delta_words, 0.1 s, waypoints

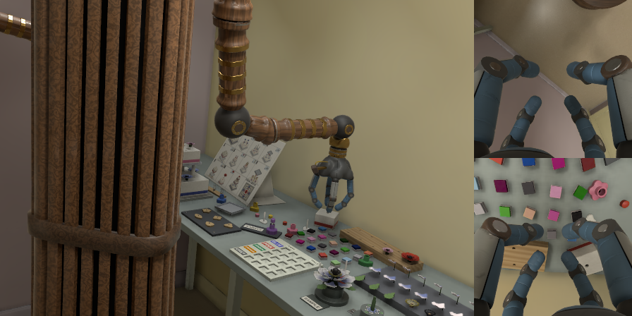R 386 573 1658, -1 100 1, 9 -1 100, 44, tips 0 -32 179, 31 0 179, 0 32 178, -32 0 178. L -601 386 1756, 0 100 0, 56 0 -83, 60, tips 0 40 179, 40 0 179, 0 -40 179, -39 0 179. Base. Camera 709, 3 25 97, 99 -10 0

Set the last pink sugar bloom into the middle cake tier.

R right 80 down 20 near 60 tipright 1 close 1t500500500i500500500m500500501r500500500 L near 1 cw 1 open 1t500500500i500500500m500499500r499500500 B501501500
